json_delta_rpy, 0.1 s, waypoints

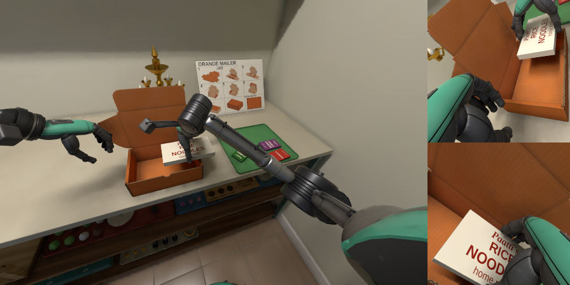R 521 -78 930, -1 -1 -100, 100 0 -1, 85, tips 15 0 125, 21 101 126, 4 100 126, -13 100 122, -28 104 103. L 540 167 961, -1 -15 -99, -61 79 -11, 31, tips 15 -24 124, 21 -70 125, 4 -70 125, -12 -71 122, -28 -73 109. Base. Head -19 33. Camera 147 -29 1287, 70 -28 -66, -33 -94 5

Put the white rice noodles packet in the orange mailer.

{"right": {"position": {"x": 6.9, "y": 76.5, "z": 1.4}, "rotation": {"roll": 0.1, "pitch": -0.2, "yaw": 0.1}, "grip": 0.74, "thumb": {"thumb_x": -0.3, "thumb_y": 19.9, "thumb_z": 0.4}, "index": {"index_x": -0.7, "index_y": -9.2, "index_z": 2.0}, "middle": {"middle_x": 0.1, "middle_y": -5.7, "middle_z": 0.5}, "ring": {"ring_x": 0.8, "ring_y": -3.6, "ring_z": 0.2}, "little": {"little_x": -0.1, "little_y": 0.1, "little_z": 0.2}}, "left": {"position": {"x": -0.5, "y": -0.8, "z": 0.1}, "rotation": {"roll": 0.1, "pitch": -0.2, "yaw": -0.1}, "grip": 0.32, "thumb": {"thumb_x": -0.1, "thumb_y": 0.5, "thumb_z": 0.0}, "index": {"index_x": 0.0, "index_y": -0.1, "index_z": 0.0}, "middle": {"middle_x": 0.0, "middle_y": -0.1, "middle_z": 0.0}, "ring": {"ring_x": 0.0, "ring_y": 0.2, "ring_z": 0.0}, "little": {"little_x": -0.3, "little_y": -0.5, "little_z": -0.2}}, "base": {"forward": 0.0, "left": -0.5, "turn_left": 0.0}, "head": {"pan": 0.7, "tilt": 0.0}}
